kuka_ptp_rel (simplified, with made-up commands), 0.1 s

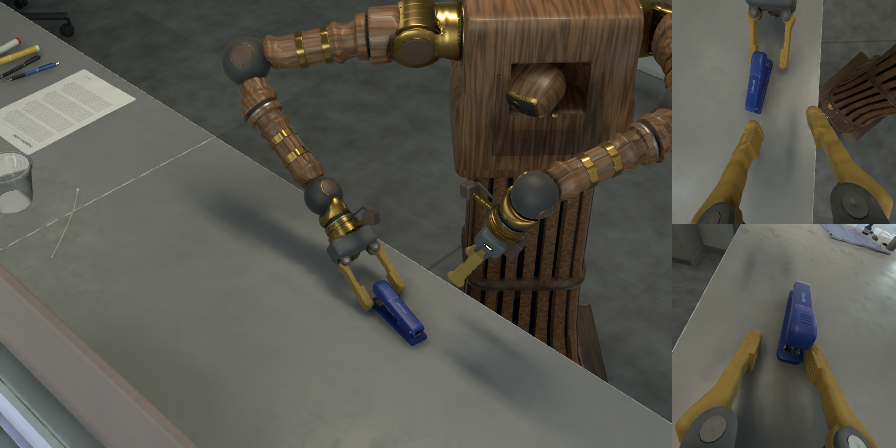R joints -12 86 150 123 146 -5 -83, 395 -307 18, 69 50 -52, 59 -81 0, 54. L joints 97 -5 75 62 129 63 -62, 455 -162 136, -23 -44 -87, -88 48 0, 55. Torso joints 324. Camera 1771 -291 1298, -77 -5 -63, -3 100 -4

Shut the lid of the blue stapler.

R: PTP_REL {A1 -0.92, A2 0.19, A3 0.78, A4 0.34, A5 -1.13, A6 -0.30, A7 1.08}
R: GRIP(54.7)
L: PTP_REL {A1 0.20, A2 0.33, A3 -0.03, A4 0.78, A5 -0.10, A6 -0.34, A7 0.33}
